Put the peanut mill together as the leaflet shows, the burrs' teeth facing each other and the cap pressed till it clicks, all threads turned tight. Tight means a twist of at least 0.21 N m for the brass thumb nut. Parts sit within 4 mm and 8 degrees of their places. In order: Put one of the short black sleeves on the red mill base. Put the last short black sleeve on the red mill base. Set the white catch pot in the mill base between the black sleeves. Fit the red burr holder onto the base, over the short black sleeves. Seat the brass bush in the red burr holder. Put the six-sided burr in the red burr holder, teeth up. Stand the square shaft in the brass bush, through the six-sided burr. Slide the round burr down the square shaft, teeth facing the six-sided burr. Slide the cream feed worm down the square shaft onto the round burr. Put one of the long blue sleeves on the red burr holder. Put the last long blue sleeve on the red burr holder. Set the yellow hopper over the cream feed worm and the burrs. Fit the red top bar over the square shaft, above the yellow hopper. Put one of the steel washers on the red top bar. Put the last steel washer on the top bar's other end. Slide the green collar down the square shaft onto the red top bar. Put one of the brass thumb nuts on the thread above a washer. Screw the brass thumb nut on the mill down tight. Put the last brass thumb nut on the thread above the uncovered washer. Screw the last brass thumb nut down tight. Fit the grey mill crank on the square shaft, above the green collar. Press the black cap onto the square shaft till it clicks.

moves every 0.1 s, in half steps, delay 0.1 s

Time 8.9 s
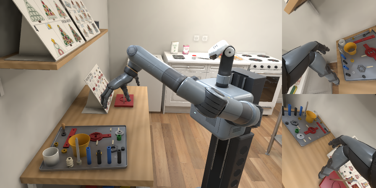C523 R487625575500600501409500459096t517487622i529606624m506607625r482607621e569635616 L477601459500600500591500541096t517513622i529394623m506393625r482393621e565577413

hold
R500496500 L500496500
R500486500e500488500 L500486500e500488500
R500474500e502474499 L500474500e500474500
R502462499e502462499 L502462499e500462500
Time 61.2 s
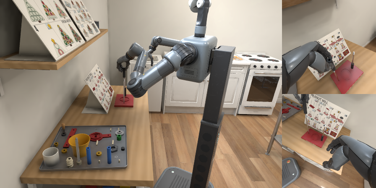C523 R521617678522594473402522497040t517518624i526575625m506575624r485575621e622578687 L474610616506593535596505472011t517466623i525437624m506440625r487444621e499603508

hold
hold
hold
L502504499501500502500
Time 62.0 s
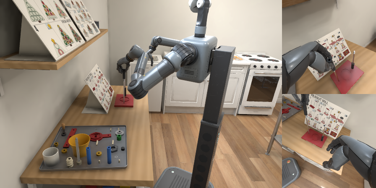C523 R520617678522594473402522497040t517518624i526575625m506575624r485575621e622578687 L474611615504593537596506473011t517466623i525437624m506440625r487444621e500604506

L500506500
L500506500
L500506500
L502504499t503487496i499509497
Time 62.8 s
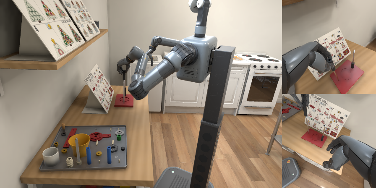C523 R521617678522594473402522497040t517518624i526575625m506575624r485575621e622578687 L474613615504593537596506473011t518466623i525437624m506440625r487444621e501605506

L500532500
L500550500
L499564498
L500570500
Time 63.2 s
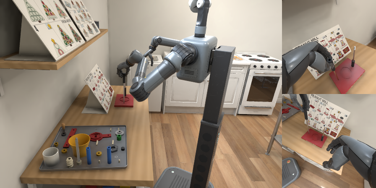C523 R521617678522594473402522497040t517518624i526575625m506575624r485575621e622578687 L474622615504593536596506473011t518466623i525437624m506441625r487444621e503606504

L500568500e520514487
L502570499e519512488
L502570499e520516490
L500570500e520518495
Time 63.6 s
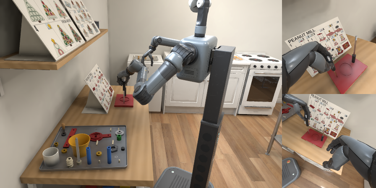C523 R520617678522594473402522497040t517518624i526575625m506575624r485575621e622578687 L474637615504593536596506473011t518466623i525437624m506441625r487444621e508610502

L500568500e520516497
L500568500e520516497
L502568499t501487496e519516500
L502562499e517514501
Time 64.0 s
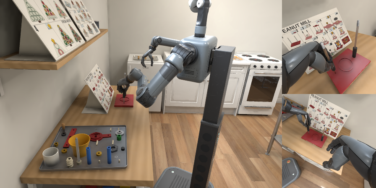C523 R520617678522594473402522497040t517518624i526575625m506575624r485575621e622578687 L474653615504593537596506473011t518466623i525437624m506441625r487444621e512614501

L500552500e514512503
L500536500
L500522500
hold
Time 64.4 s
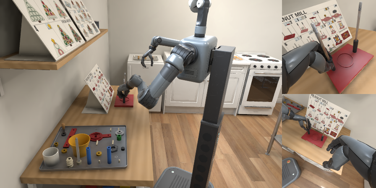C523 R520617678522594473402522497040t517518624i526575625m506575624r485575621e622578687 L474663615504593537596506473011t517466623i525437624m506441625r487444621e515616502

L502502499
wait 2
Lt501490497i499507498m500504498
Lt500497499i500502499m500501499
Lt500501500i500499500m500499500
Lt500501500i500499500m500499500r500498500
Lt500502500i500498500m500498500r500497500
Lt500502500i500498500m500498500r500496500
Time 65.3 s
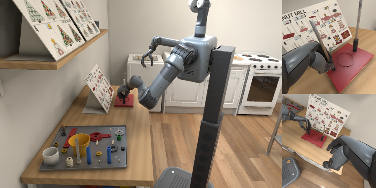C523 R521617678522594473402522497040t517518624i526575625m506575624r485575621e622578687 L474663615504593537596506473014t517468623i525436624m506439625r487443621e516617502

Lt500506500i501494500m500492500r499493500
Lt500509500i501491500m500490500r499488500
Lt500508500i501494500r499488500
Li500498500
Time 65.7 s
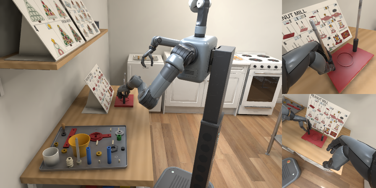C523 R521617678522594473402522497040t517518624i526575625m506575624r485575621e622578687 L474663615504593537596506473025t517473623i526430624m506432625r486436621e516617502

hold
hold
L500498500
L500488500t500501500
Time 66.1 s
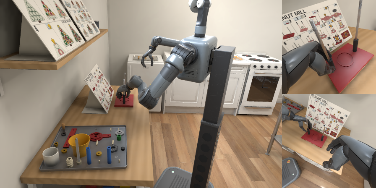C523 R521617678522594473402522497040t517518624i526575625m506575624r485575621e622578687 L474663615504593537596506473033t517478623i526428624m506428625r485427621e516617502

L500472500
L500446500
L498422501e476480496
L500412500e473476498
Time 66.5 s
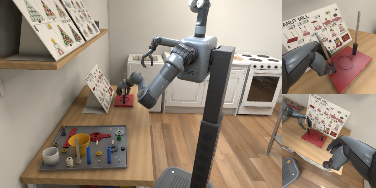C523 R520617678522594473402522497040t517518624i526575625m506575624r485575621e622578687 L474655615504593537596507473034t517478623i526428624m506428625r485427621e514616501

L500410500e475478501
L500416500e476480503
L500424500e476482507
L500438500e481484507
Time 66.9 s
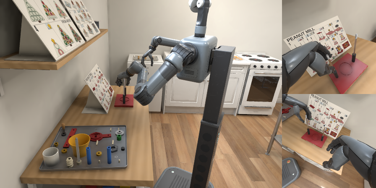C523 R521617678522594473402522497040t517518624i526575625m506575624r485575621e622578687 L474636615504593537596507473034t517479623i526428624m506428625r485427621e509611501

L500452500
L500474500
L500492500
hold
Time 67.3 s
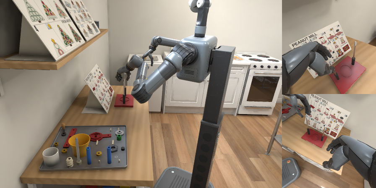C523 R521617678522594473402522497040t517518624i526575625m506575624r485575621e622578687 L474627615504593537596506473034t517479623i526428624m506428625r485427621e506608503

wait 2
Lt500504501i500495501m500498500r500501499
Lt499514502i501484503m500489502r501513493
Lt500525501i503473501m500477502r502529475
Lt500528498i503473498m500470500r502531456
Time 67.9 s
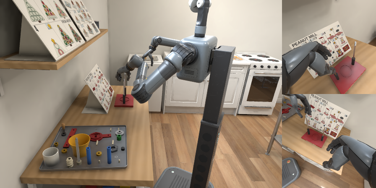C523 R521617678522594473402522497040t517518624i526575625m506575624r485575621e622578687 L474627615504593537596506473050t517486625i527418627m506422626r486435617e506608503

Lt501522496i502482496m500475498r501518459
Lt500512497i501491497r500504471
Lr500501489
Lr500501494
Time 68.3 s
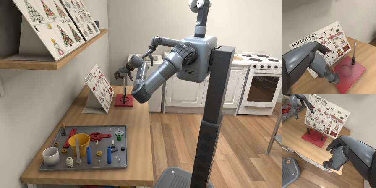C523 R521617678522594473402522497040t517518624i526575625m506575624r485575621e622578687 L474627615504593537596506473096t517512622i529397625m506394625r487459571e506608503

Lr500500497
hold
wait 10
L498500497t500497501i500499500m500501500
L490504476500496500500t500488502i500504500m500506500
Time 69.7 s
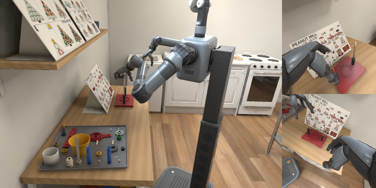C523 R521617678522594473402522497040t517518624i526575625m506575624r485575621e622578687 L474627615504593537596506473096t517513622i529397625m506393625r487460567e506608503

L480508452497490499500t500483502i499510500m500512500
L467512424494484499500t500485501i499512500m500512500
L458516401493480500500t500490500i499511500m500512500e516480431
L455518392493480500500t500490500i499512500m500512500
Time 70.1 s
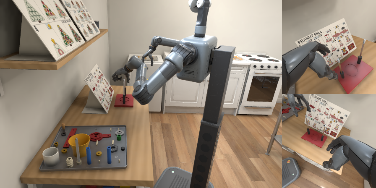C523 R521617678522594473402522497040t517518624i526575625m506575624r485575621e622578687 L469629605502594535598505480076t517498624i528406625m506403625r487460567e508607495

L453518393492480498500t500487500i499512500m500512500
L454518395490480499500t500487500i499511500m500512500
L454518395491478501500t500490500i499512500m500512500e527468441
L453518393491478501500t500492500i499512500m500512500
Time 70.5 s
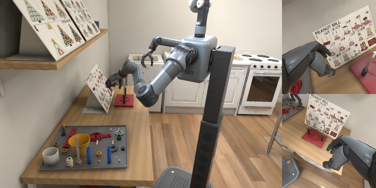C523 R520617678522594473402522497040t517518624i526575625m506575624r485575621e622578687 L459633581498596529600504495049t517484624i527420625m506417625r487460567e514602480

L453518393492480498500t500492500i499506500m500512500
L453520393492480498500t500497500i500505500m500505500
L453518393491478501500t500496500m500505500e522470463
L452518396491478501500t500496499i500505499m500502499r500500499e518470468
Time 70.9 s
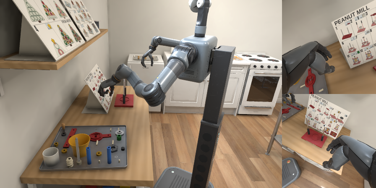C523 R521617678522594473402522497040t517518624i526575625m506575624r485575621e622578687 L448637557495597523599503510028t517476624i526430625m506431625r487460567e520595468

L453518397492480498500t500498500i500501500m500502500r500501500e517474473
L453518393490478499500r500501500e515476479
L453518393491478501500r500500501e513480483
L451518394491478501500r500499500e510484487
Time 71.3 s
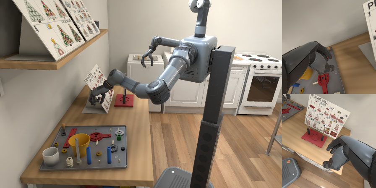C523 R521617678522594473402522497040t517518624i526575625m506575624r485575621e622578687 L437642533492598516596504526024t517473624i525433625m506433625r487460567e524589462

L452516396493480500500e505488492
L454518395493480500500e501490494
L453518393491478501500e497496499
L451518394490478499500e493500504
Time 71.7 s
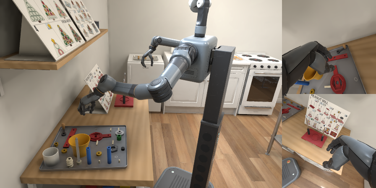C523 R521617678522594473402522497040t517518624i526575625m506575624r485575621e622578687 L427646510490599509591505541024t517474624i525433625m506433625r487459567e525586460

L452518396490478499500e486502508
L451518394491478501500e484506512
L453518393491480501500e482508516
L454518395493480500500e475510520
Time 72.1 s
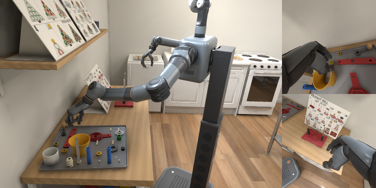C523 R520617678522594473402522497040t517518624i526575625m506575624r485575621e622578687 L414650483490600500582508556024t517474624i525433625m506433625r487459567e522586462

L452518396493478500500e468514529
L456520405491480501500e465518535
L463524422491484501500e465518538
L479536454496490500500
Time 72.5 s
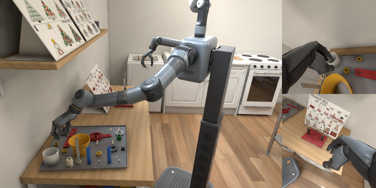C523 R521617678522594473402522497040t517518624i526575625m506575624r485575621e622578687 L406654462492599494574510567024t517474624i525433625m506433625r487459567e516589468

L492540484
L499526498
L501508502
hold
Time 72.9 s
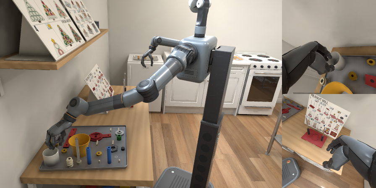C523 R520617678522594473402522497040t517518624i526575625m506575624r485575621e622578687 L403661456492599492571512570024t517474624i525433625m506433625r487459567e512593473

hold
L498508504
L497518507
L495524508
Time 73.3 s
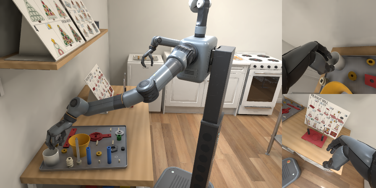C523 R521617678522594473402522497040t517518624i526575625m506575624r485575621e622578687 L403662456492599492571512570024t517474624i525433625m506433625r487459567e512593474

L496526509
L499524506498500501500
L499522503
L500518500
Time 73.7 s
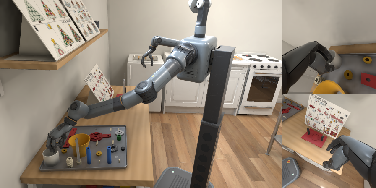C523 R520617678522594473402522497040t517518624i526575625m506575624r485575621e622578687 L402667458492599491571512569024t517474624i525433625m506433625r487459567e511596477

L502512499
L500506500
hold
hold
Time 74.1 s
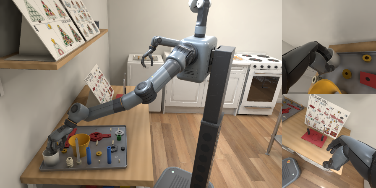C523 R520617678522594473402522497040t517518624i526575625m506575624r485575621e622578687 L402670458491599491571513569024t517474624i525433625m506433625r487459567e510597479

hold
Lt500493500i499506500m500505500
hold
Li499506500m500505500
Lt500494500i499506500m500505500
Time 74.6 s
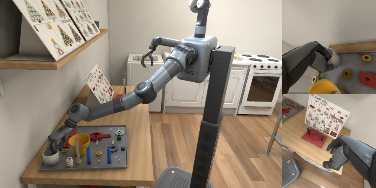C523 R520617678522594473402522497040t517518624i526575625m506575624r485575621e622578687 L402670458491599491571513569014t517468624i525438625m506437625r487459567e510597479

Lt500494500i499506500m500505500
Lt500494500i499507500m500505500
Lt500494499i499507499m500506499
Lt500499499i500502499m500506500
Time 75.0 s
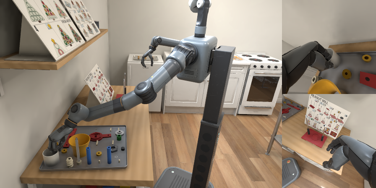C523 R521617678522594473402522497040t517518624i526575625m506575624r485575621e622578687 L402670458491599491571513569003t517463624i524444626m506443625r487459567e510597479

Lm500503500
Lt501485495i499508497m500504497r500500499
Lt503473489i499514495m500509494r500500497
Lt504472489i499514495m500510494
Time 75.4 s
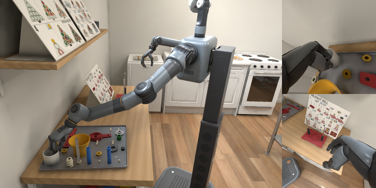C523 R520617678522594473402522497040t517518624i526575625m506575624r485575621e622578687 L402670458491599491571513569001t516462624i524445625m506445625r487459566e510597479

L500494500t504476490i499513495m500510495r500500497
L500488500r500500497
L502478499r500500497
L501470497r500500497
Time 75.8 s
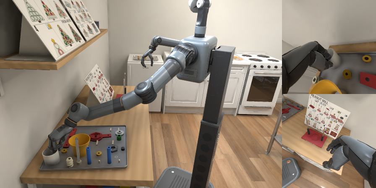C523 R520617678522594473402522497040t517518624i526575625m506575624r485575621e622578687 L402669458491599491571512569000t516461624i524445625m506444625r487459562e510597478

L502464499502500499500
L500466500t504474489i499515494m500512494r500500497
L500476500t505471486i499517493m500514492
L500490500t505468484i499518492m500515491r500499497
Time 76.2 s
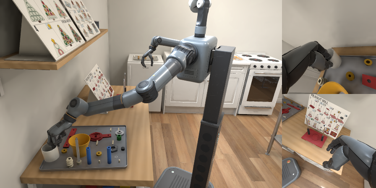C523 R521617678522594473402522497040t517518624i526575625m506575624r485575621e622578687 L402662458492599492571512570000t516461624i524446625m506444625r487459559e511594475

L500496500
Lr500499499
Lr500499499
L503486501
L501464502
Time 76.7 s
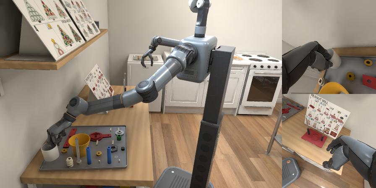C523 R520617678522594473402522497040t517518624i526575625m506575624r485575621e622578687 L402661458492599492571512570000t516460623i524446625m506444624r487458557e512593474

L503434505e511466472
L509404515500504500500e514450458
L521406541501508502500e524450455
L535432577501512502500
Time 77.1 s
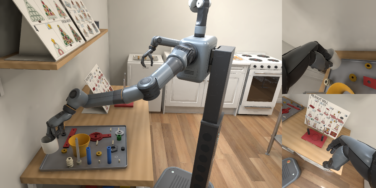C523 R520617678522594473402522497040t517518624i526575625m506575624r485575621e622578687 L402648459491599492572512569000t516460623i524446625m506444624r486458556e514587468

L546458601500516500500
L549472611500520500500
L549478611500520500500e520488483
L551478610500518500500e510488489
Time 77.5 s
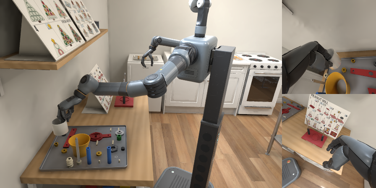C523 R521617678522594473402522497040t517518624i526575625m506575624r485575621e622578687 L412637479489599493579513560000t516460623i524446625m506444624r486458556e520581461

L551478610501518502500e504494495
L551478610501520502500e500500500
L551478610500520500500t506469485e494506506
L549478611500520500500e488512512
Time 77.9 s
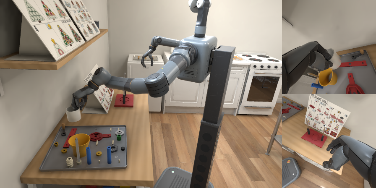C523 R520617678522594473402522497040t517518624i526575625m506575624r485575621e622578687 L422632502487599494586514548000t516460623i524446625m506444624r486458556e522580460

L550480612503520501500e485512514
L549478611503518501500e478516521
L550476608500518500500e473522528
L551476610500520500500e470526535
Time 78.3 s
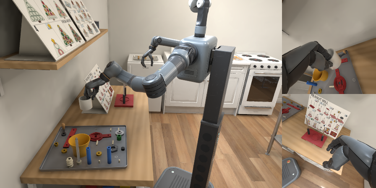C523 R520617678522594473402522497040t517518624i526575625m506575624r485575621e622578687 L433627527485599497592515536000t516460623i524446625m506444624r486458556e518583463

L550478608501520502500e467526539
L549478606501518502500e463526546
L550478608501518502500
L549478611501520502500
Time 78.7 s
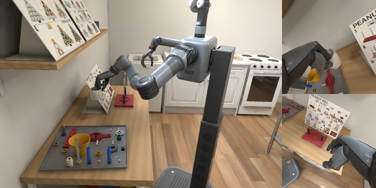C523 R520617678522594473402522497040t517518624i526575625m506575624r485575621e622578687 L444622550484599499596516522000t516460623i524446625m506444624r486458556e511588472

L547478607500520500500
L549478606502518499500e462522575
L550478608503518501500e463518581
L549476606501518502500e468514585
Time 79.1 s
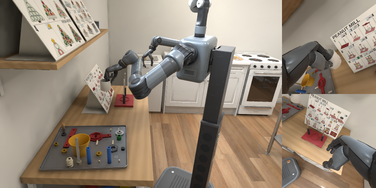C523 R520617678522594473402522497040t517518624i526575625m506575624r485575621e622578687 L455617575483599502598517508000t516460623i524446625m506444624r486458556e502595488

L550476608501520502500e471510591
L550478608501520502500e475506593
L550478608501518502500e480502594
L550476608501518502500e486496596
